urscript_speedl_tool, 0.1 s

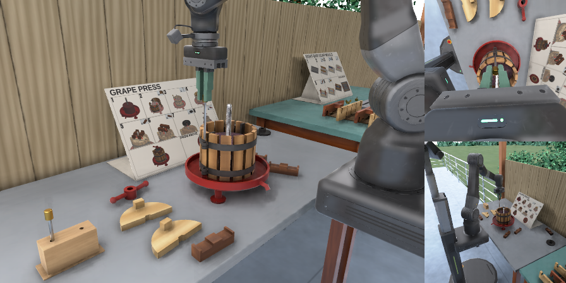R -17 156 776, 0 100 0, -70 0 71, 12. Base. Camera 440, 1 34 94, 100 -2 0

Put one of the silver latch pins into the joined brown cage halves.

speedl(in_tool([0.003, -0.006, 0.022, 0.00, 0.00, 0.00]), a=5)
rq_move(255)
set_base([0.000, 0.000, 0.00])
